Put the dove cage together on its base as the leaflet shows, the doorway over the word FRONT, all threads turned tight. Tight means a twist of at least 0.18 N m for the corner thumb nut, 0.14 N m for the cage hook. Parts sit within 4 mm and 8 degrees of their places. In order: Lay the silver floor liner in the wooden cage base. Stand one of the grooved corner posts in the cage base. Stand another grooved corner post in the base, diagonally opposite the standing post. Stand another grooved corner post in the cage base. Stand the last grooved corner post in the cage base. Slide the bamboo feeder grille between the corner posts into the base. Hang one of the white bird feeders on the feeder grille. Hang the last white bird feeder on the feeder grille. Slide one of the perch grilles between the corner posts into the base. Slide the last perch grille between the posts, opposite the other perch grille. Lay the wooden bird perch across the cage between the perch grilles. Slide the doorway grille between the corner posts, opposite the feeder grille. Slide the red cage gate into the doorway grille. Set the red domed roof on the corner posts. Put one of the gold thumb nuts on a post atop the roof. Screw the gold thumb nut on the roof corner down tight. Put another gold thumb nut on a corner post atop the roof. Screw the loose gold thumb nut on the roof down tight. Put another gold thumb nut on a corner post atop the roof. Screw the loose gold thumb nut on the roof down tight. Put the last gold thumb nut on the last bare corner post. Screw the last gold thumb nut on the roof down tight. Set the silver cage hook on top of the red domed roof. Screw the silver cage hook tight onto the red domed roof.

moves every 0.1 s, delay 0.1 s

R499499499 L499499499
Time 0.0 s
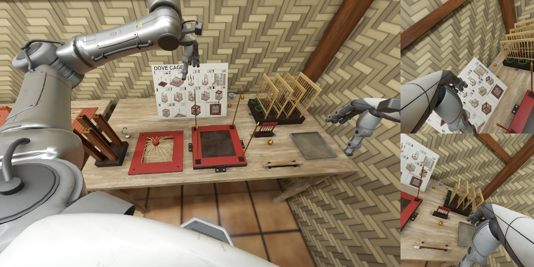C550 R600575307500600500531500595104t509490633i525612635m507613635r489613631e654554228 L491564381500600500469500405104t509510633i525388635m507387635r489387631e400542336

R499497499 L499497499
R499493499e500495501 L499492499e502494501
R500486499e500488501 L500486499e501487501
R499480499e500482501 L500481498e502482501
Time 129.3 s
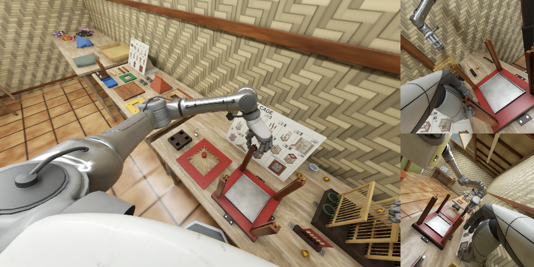C550 R631603254475594523430466563044t514521634i525581635m507581635r489581631e632522161 L558625327501600498433502574019t516465636i525430637m507430638r489418631e456586341

hold
Lt500498499i499505499m500506498
Lt500500499i500501500m500501500
Lt500500499i500499500m500499500r500499500
L498500500t500499500
Lt500500501i500499500m500499500r500498500
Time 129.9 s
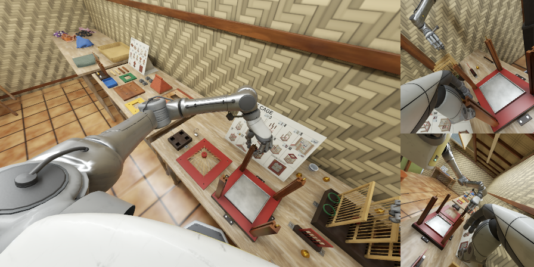C550 R631603254475594523430466563044t514521634i525581635m507581635r489581631e632522161 L558625327501600498433502574022t516467635i525429637m507429638r489418631e456586341

Lt500501500i500499499m500499499r500498500
Lt499504499i500495499m500496499r500495500
Lt499506499i500495499m499494498r500492500
Lt499507499i500495499m499494498r500490500
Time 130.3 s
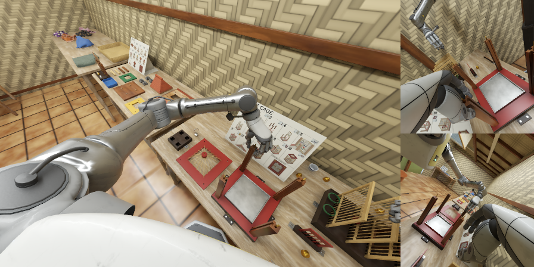C550 R631603254475594523430466563044t514521634i525581635m507581635r489581631e632522161 L558625327501600498433502574025t515468635i525427637m507427637r489415631e456586341

Lt499508499i500495499m500494499r500489500
Lt499507499i500495499m500495499r500492500
Li500497500m500498500r500496500
R500499501t500502500i500498500m500498500r500498500 L499497499r500500499
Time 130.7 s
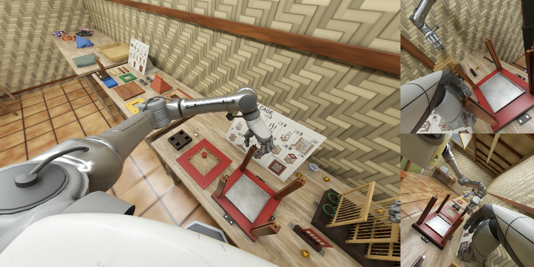C550 R631603254475594523430466563044t514521634i525581635m507581635r489581631e632522161 L558625327501600498433502574042t514477634i525420635m507419636r489402631e456586341

R505501508498501497500t501506500i500495500m500495500r500495500 L499489499i500501500m500501500r500502500e502491503
R512503516495502495500i500495500m500495500r500495500 L498479499i500501500r500502500
R519505525492503492500t501505500i500495500m500495500r500495500 L497469500r500503500
R525507533491504490500t501505500i500495500m500495500r500495500 L496463501499499500500r500503500
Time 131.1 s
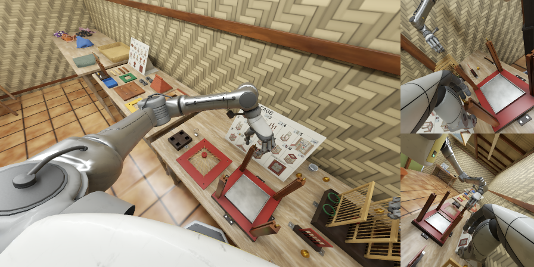C550 R634604258478596520430471565035t514525634i525576635m506577635r489577631e635521165 L557621327501600499433502574044t514479634i525419635m506419635r489403631e456583342

R528508538490504489500t500503500i500498500m500499500r500495500 L487466505498496498500r500503500
R528510538490504488500t501512497i499494498m500496499 L475475509498494497500r500503500
R521515530492503490500t500501500i500499500m500499500 L463485514497491495500
R513520520495502492500t500506498i500496499m500497499 L456493517496489494500r500503500
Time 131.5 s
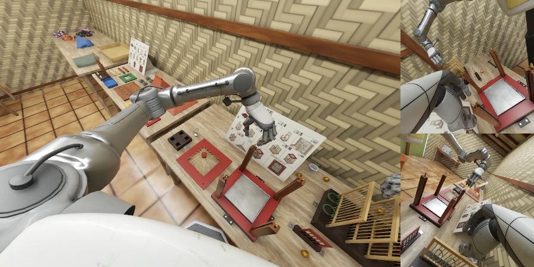C550 R647609273493600505431492572024t515531634i525571635m506573635r489571631e643520182 L552607329504600497429505571044t514479634i525419636m506419635r489407631e449578344

R506522509497502495500t499496501i500502501m500499500 L453497518495488494500r500503500
R502520501i500501501 L452497518495488494500r500503500
R500511498 L453497518496488494500r500503500
R499503498 L453497518496488494500
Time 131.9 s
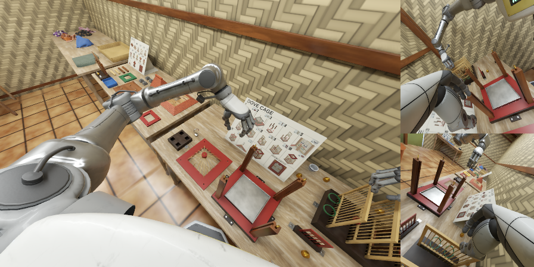C550 R652618278500600499432500573022t516532634i525571635m506570635r489571631e647522191 L534605337515599493419516557044t514480634i525419636m506419635r489410631e425582340

L453498519496488494500r500503500
L453498519496488494500r500503500
L456498517496489495500r500503500
L461498515496490495500r500503500e464496479
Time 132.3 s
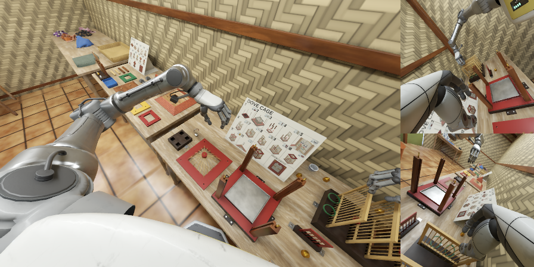C550 R652619278500600500432500574024t515531634i525571636m506570635r489571631e647522192 L514603345526596491412527540044t514480634i525419636m506419635r489414631e402583330

L470498512497493496500
L479499508498495498500r500503500
L489500504499497499500
hold
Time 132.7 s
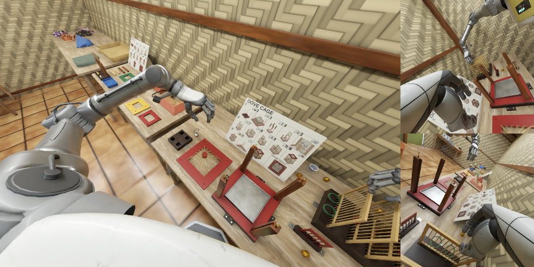C550 R652619278500600500432500574024t515531634i525571636m506570635r489571631e648522192 L501603351533594490410534528044t514480634i525419636m506419635r489417631e390582323

hold
hold
hold
hold
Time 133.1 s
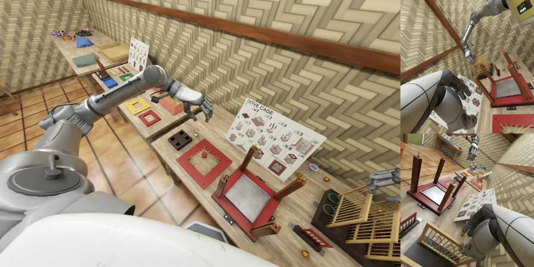C550 R652619278500600500432500574024t515531634i525571636m506570635r489571631e647522192 L500603351533594490410534527044t514480634i525419636m506419635r489418631e389582322

R494505497500499500500
R491512496
R493516497
R497517498501500500500
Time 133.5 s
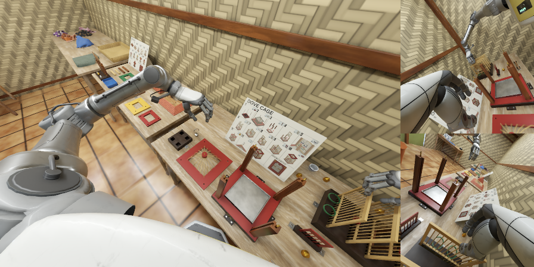C550 R650623277500600500432500573024t515531634i525571636m506570635r489571631e648523192 L500603351533594490410534527044t514480634i525419636m506419635r489418631e389582322

R498516499
R499511499
R499505499500500500500
hold
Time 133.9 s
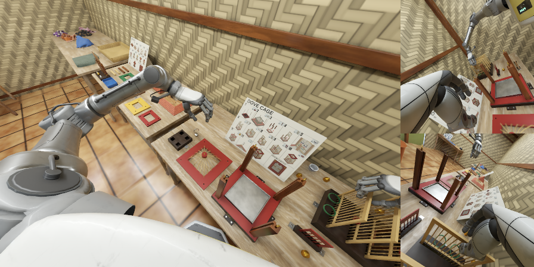C550 R649629277500600500432500573024t515531634i525571636m506570635r489571631e649524195 L500603351533594490410534527044t514480634i525419636m506419635r489418631e389582322

R498499499
hold
Rt501507500i500493499m500493500r500508500
Rt503516499i501494500m500493501
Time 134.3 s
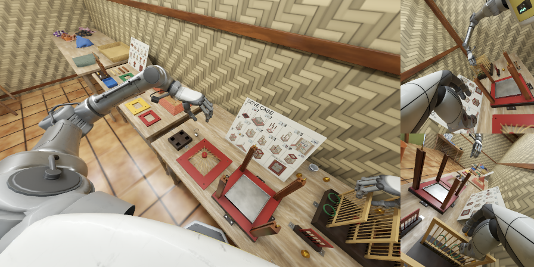C550 R649629277500600500432500573023t515531634i525571636m506570635r489571631e649525196 L500603351533594490410534527044t514480634i525419636m506419635r489418631e389582322

Rt503516498i501494500m500493500r500507500
Rt502513498i500493500m500491498
Rt504519495i499492499
Rt505524491i499493498
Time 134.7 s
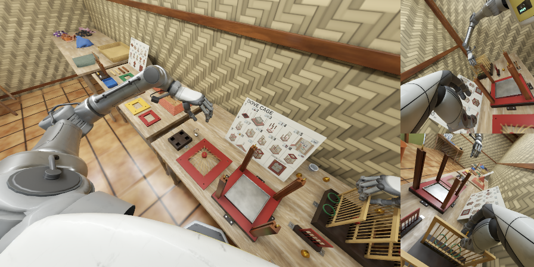C550 R650629277500600500432500573003t517542635i525561636m507560635r489579631e649525196 L500603351533594490410534527044t514480634i525419636m506419635r489418631e389582322

Rt505526490i499494497m499493497
Ri498490496m499489495
Rt505526490i497487495
Rt505526489i497488495m500488494
Ri498487495m500488493
Rm499488493
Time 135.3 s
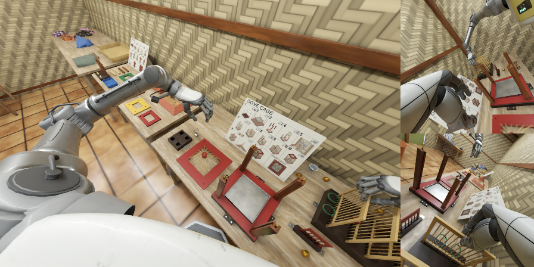C550 R650629277500600500432500573000t517543635i524559635m507559635r489580631e649524196 L500603351533594490410534527044t514480634i525419636m506419635r489418631e389582322

hold
R497497501
R497489501
R497479501
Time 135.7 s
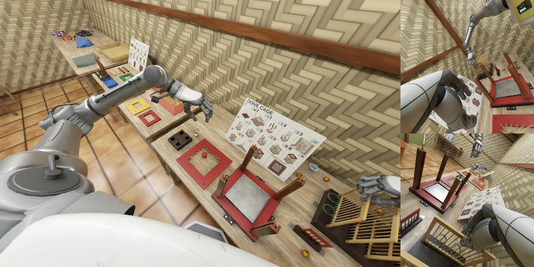C550 R650629277500600500432500573000t517543635i525559635m506559635r489580631e649524196 L500603351533594490410534527044t514480634i525419636m506419635r489418631e389582322

R497470501
R497466500
R498463499t500500499i499499499m501505503
R500461499
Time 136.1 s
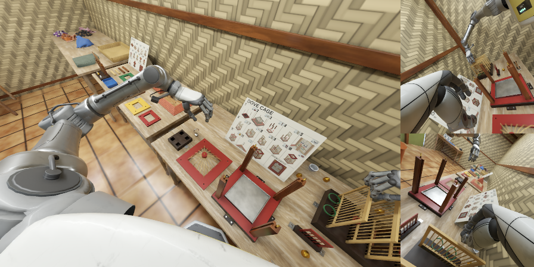C550 R649619277500600500431500573000t518549633i525558635m506551630r489580631e647522190 L500603351533594490410534527044t514480634i525419636m506419635r489418631e389582322

R501474499t500500499
hold
R499499500m500501501
Rt499494501i500503501m500505502r500494500
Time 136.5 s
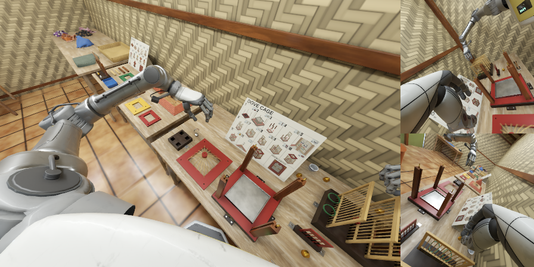C550 R650608277500600500432500573000t518546633i525558634m507556633r489580631e645520186 L501603351533594490410534527044t514480634i525419636m506419635r489418631e389582322

R499503499t498491501i500506501m500508502r500488500
R499509499t498488501i500509501m500511501r500490500
R499516501500501500500t498489500i500510500m500510500r500498500
R499520502m500507500
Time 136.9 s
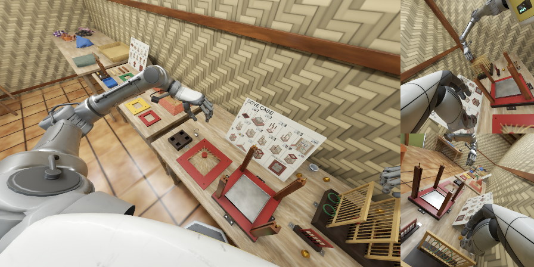C550 R650610277500600500431500573010t516538634i525564635m507564635r489569632e646521187 L501603351533594490410534527044t514480634i525419636m506419635r489418631e389582322

R498518501
R498514500
R499507500
hold
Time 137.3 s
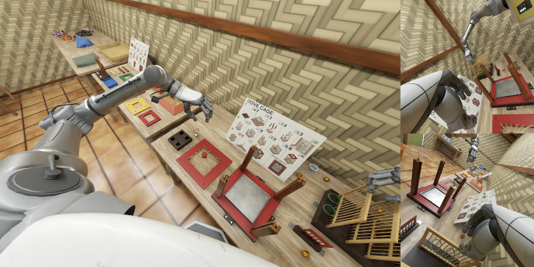C550 R649619278500600500432500574024t515531634i525571635m507571635r489572632e647522191 L500603351533594490410534527044t514480634i525419636m506419635r489418631e389582322

R498499499
hold
hold
hold
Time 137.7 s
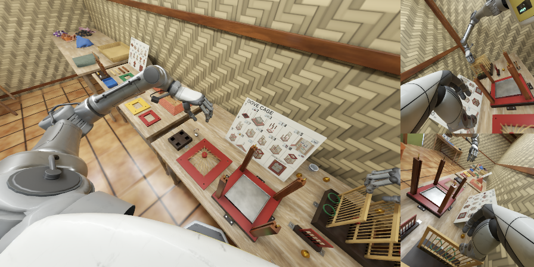C550 R649619278500600500432500573024t515531634i525571635m507571635r489572632e647522191 L500603351533594490410534527044t514480634i525419636m506419635r489418631e389582322

hold
R499499499
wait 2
R499506498
R498514497
R498517497
R499517498
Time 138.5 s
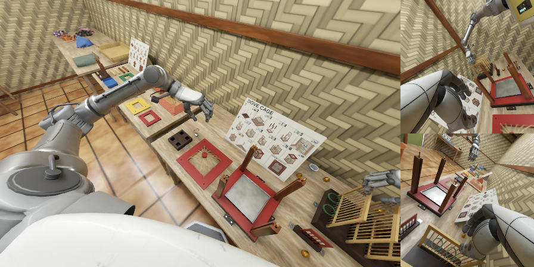C550 R649622278500600500432500573024t515531634i525571635m507571635r489572632e648523192 L501603351533594490410534527044t514480634i525419636m506419635r489418631e389582322

R499515499
R499510499
R499504499
R499501499
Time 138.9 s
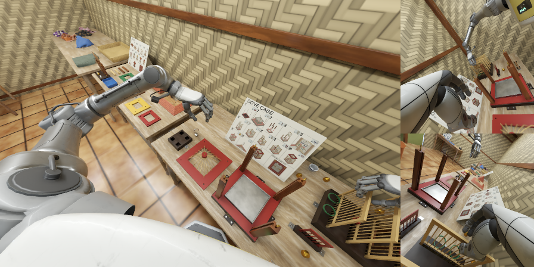C550 R649629277500600500432500573024t515531634i525571635m507571635r489572632e649525195 L500603351533594490410534527044t514480634i525419636m506419635r489418631e389582322

hold
hold
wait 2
R498498500
hold
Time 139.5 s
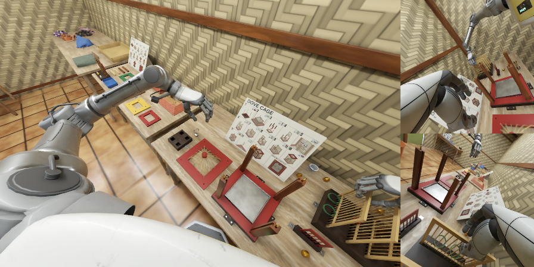C550 R649629277500600500432500573024t515531634i525571635m507571635r489572632e649525196 L500603351533594490410534527044t514480634i525419636m506419635r489418631e389582322

hold
hold
Rt502513500i501494500m500493501r500508500
Rt502514499
Rt503515498i501494500m500492500
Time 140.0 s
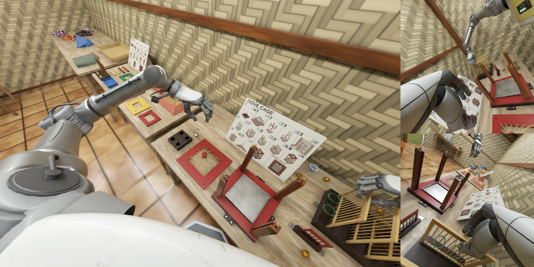C550 R649629277500600500432500573015t516536634i525568635m507567636r489576632e649525196 L500603351533594490410534527044t514480634i525419636m506419635r489418631e389582322

Rt504519496i500494500m500491498
Rt504520495i499494500
Rt504523492i499493499
Rt505525491i499495499m499494497
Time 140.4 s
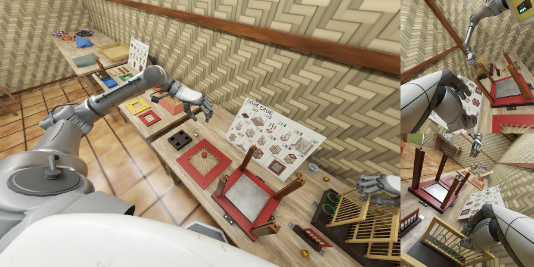C550 R649629277500600500432500574002t517542635i525560635m507560635r489579632e649525196 L500603351533594490410534527044t514480634i525419636m506419635r489418631e388582322

Rt505525490i499492497m499491495
Rt505525490i498489496m499488493
Rt505526490i497488495m499488493
Rt505526489i497487494m499488493
Rt506527488
R496498501
